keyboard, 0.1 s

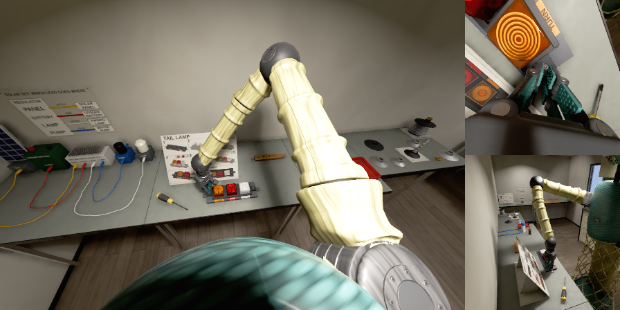R -145 765 466, 0 100 1, -72 0 -69, 9. Base. Head -22 46. Camera 807, 0 72 69, 100 0 0

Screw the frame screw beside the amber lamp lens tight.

> d3 w1 e10 x2
